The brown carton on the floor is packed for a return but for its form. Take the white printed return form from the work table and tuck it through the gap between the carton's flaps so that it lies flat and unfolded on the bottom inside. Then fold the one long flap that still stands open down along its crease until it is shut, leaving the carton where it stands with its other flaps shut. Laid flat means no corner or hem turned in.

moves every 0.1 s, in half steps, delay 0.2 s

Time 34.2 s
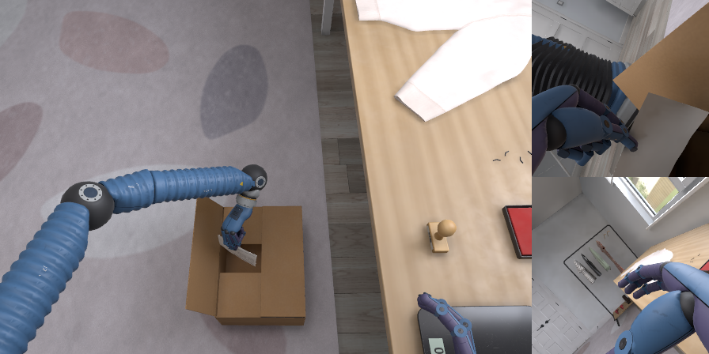C561 R537644266430499572571488569116t515473639i523611642m506611642r489611637e565741134 L465812358510589455565528571000t516458642i515446643m506465570r490464558e387709347

L499546499499500499500
L500546500
L499548499
L499548501
L500546500
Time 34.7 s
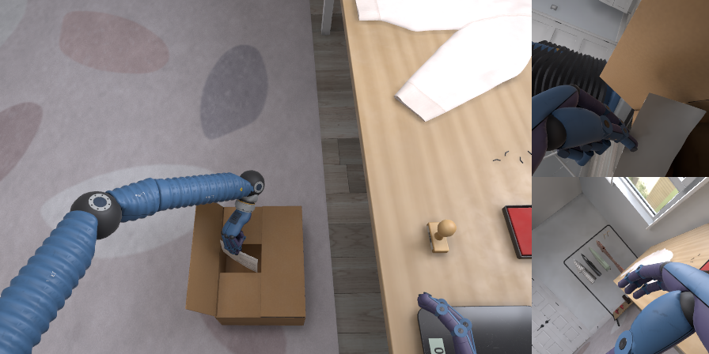C561 R537644266430499571571488569116t515473639i523611642m506611642r489611637e565741134 L465824357513587453566528570000t516458642i515446643m506465570r490464558e391717343

L499546499
L499546499
L497548500
L500548500
L500546500
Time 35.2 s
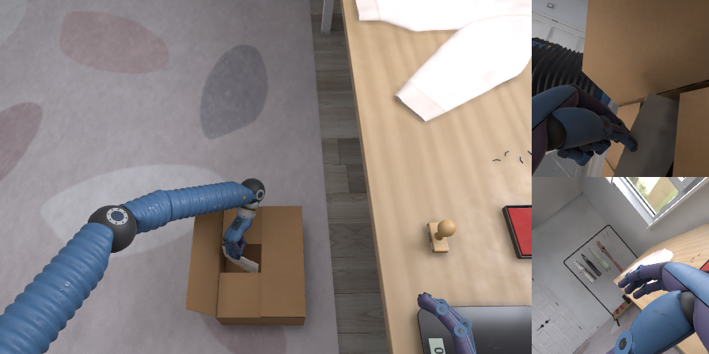C561 R537644266430499572571488569116t515473639i523611642m506611642r489611637e565741134 L465838357513587453566528570000t516458642i515446643m506465570r490464558e399726338

L506538500506494498500
L513530499512488492500e503510495
L516522500516484491500
L518516500518482490500
L514516501519480491500m500499497
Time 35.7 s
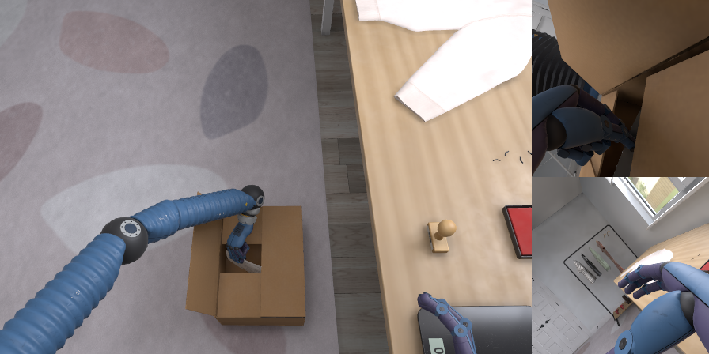C561 R537643266430499571571488569116t515473639i523611642m506611642r489611637e565741134 L468848358519590460562520576000t516458642i515446643m506465570r490464558e402731335

L511514504519478491500
L510512505519478491500
L507512505520480490500m501499497
L507512505519480491500
L507512505519480491500
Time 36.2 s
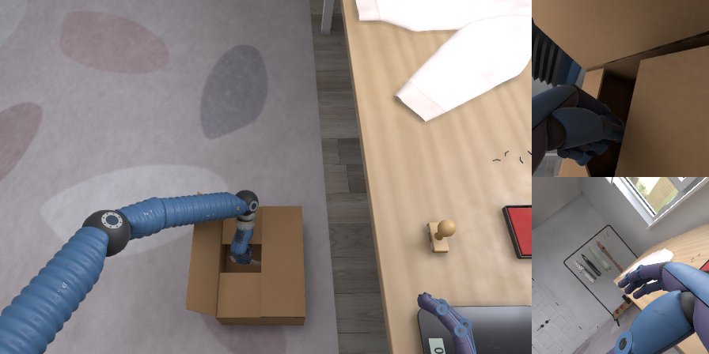C561 R537644266430499572571488569116t515473639i523611642m506611642r489611637e565741134 L472853360530593479548504587000t516458642i515445644m506465569r490464558e392729338

L507514505520480493500
L508514506520480496500
L508514506520480496500
L510516505520480496500
L509516508521480497500
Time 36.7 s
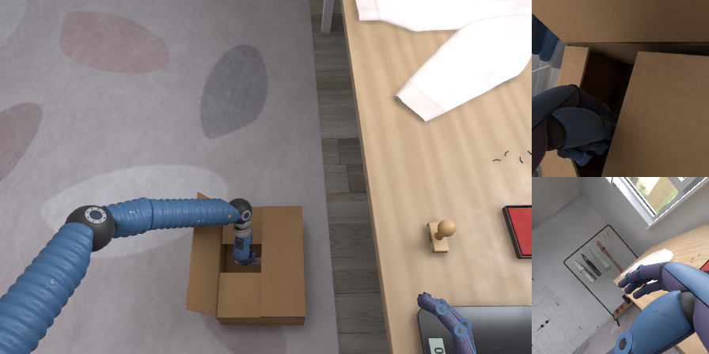C561 R537644266430499571571488569116t515473639i523611642m506611642r489611637e565741134 L475858363537593506529483594000t516457642i515445644m507465569r490464558e381727341

L509514510520480498500t500486498m500499497
L509514513520480498500
L509516513521480500500
L508512512518484500500
L506508510514488501500
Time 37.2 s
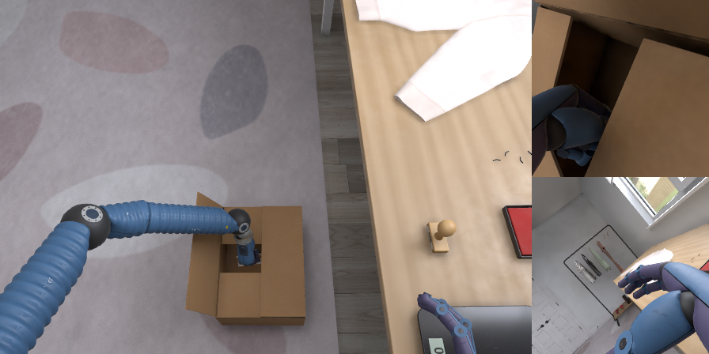C561 R537644266430499571571488569116t515473639i523611642m506611642r489611637e565741134 L478863367535589530512465593000t516457642i515445644m506465568r490464558e381726341

L502504506508492501500
hold
hold
hold
hold
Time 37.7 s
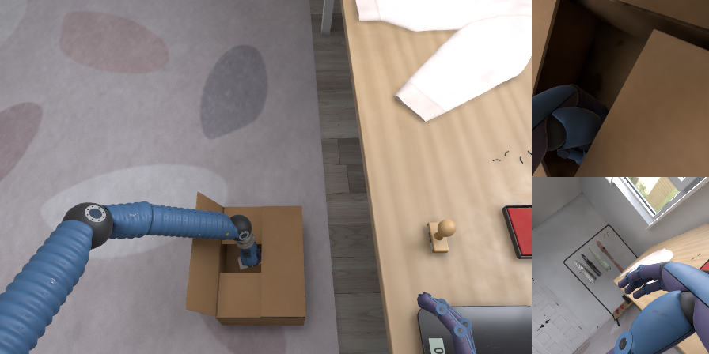C561 R537644266430499571571488569116t515473639i523611642m506611642r489611637e565741134 L478864369532587538506458591000t516457642i515445644m506465568r490464558e382725341

hold
hold
hold
L501496499
hold
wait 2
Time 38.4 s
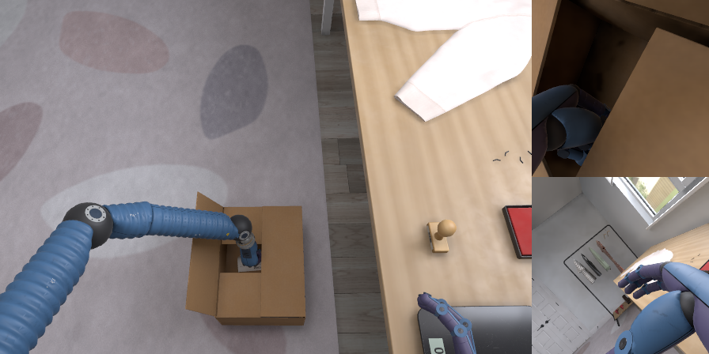C561 R537644266430499571571488569116t515473639i523611642m506611642r489611637e565741134 L479864369532587538506458591000t516457642i515445644m506465568r490464558e382725341

Lt500489498i501516493m501499499r500500501
Lt500500501i501509496m501500502r501502505
Lt500512502i501501498m500501506r501503509
Lt500515502i501499499m500501511r500501508
Lt498515501i500497500r500501507
Lt498509500m500498505r500502504
Lt498503500m500499503
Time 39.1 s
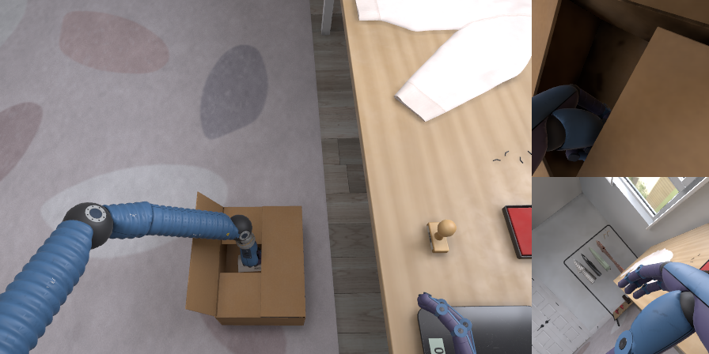C561 R537644266430499571571488569116t515473639i523611642m506611642r489611637e565741134 L479864369532587538506458591000t517470644i515444642m506467577r491467568e382725341

hold
Li500501500
hold
L493490498499500501500
L483478493494500502500
L474462491490498506500e484474515
L467446487487498512500t499501499m500499503
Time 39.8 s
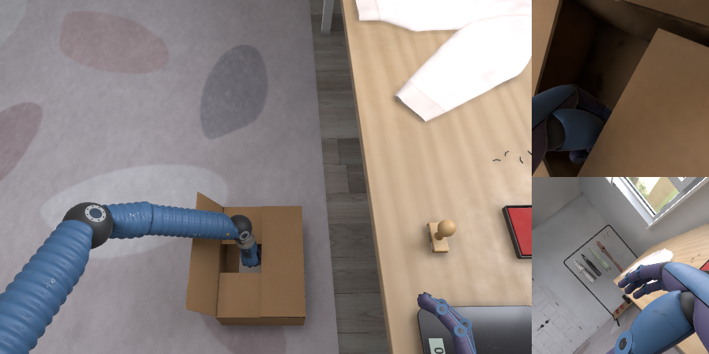C561 R537644266430499571571488569116t515473639i523611642m506611642r489611637e565741134 L478863368532587537506459591001t516472645i515444643m506467578r491469570e380724342

L466432479484498515500
L472424477479496516500
L480422475479496516500m500499503
L486420475481498514500
L489416478485500513500m500499503
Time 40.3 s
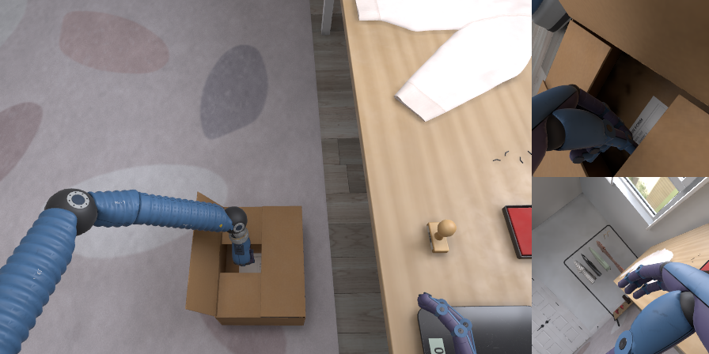C561 R537643266430499571571488569116t515473639i523611642m506611642r489611637e565742134 L469848363521595525508473596000t517470644i515444643m506467578r491469570e374712347

L487416482489500512500
L483420478494504511500m500499502e489452512
L474426470501510510500
L471434467506514510500
L471444467506514510500
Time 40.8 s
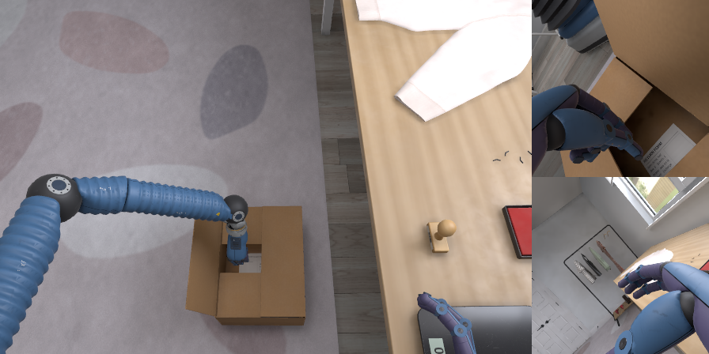C561 R537643266430499571571488569116t515473639i523611642m506611642r489611637e565741134 L465827356511598516512483598000t517470644i515444643m506467580r491469570e368699351

L476452473505512509500
L481460479502508506500
L487474485501506504500
hold
hold
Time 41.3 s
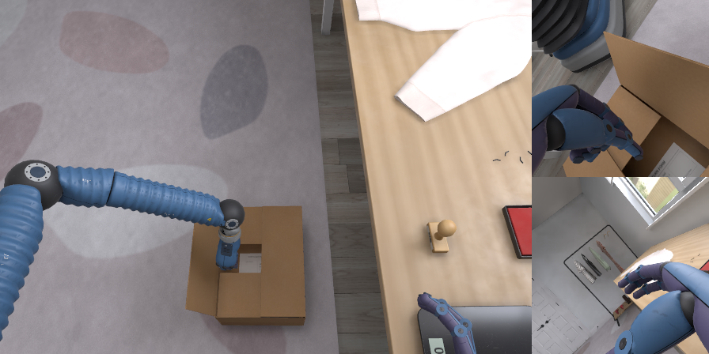C561 R537644266430499571571488569116t515473639i523611642m506611642r489611637e565741134 L458815349506598520523479595000t517470644i515444643m506467580r491469570e363691353

hold
L480486499506504498500
L459474499513508494500
L438464499520514490500
L425458497523518487500
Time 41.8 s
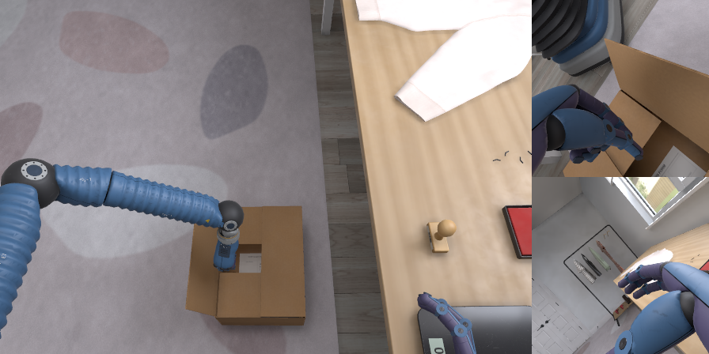C561 R537644266430499571571488569116t515473639i523611642m506611642r489611637e565741134 L455813348507597523526476594000t517470644i515444643m506467580r491469570e358688353

L417454496526518487500e399460488
L417456496526518487500e399464482
L417468496526518487500
L417486496526518487500
L421516495526520487500
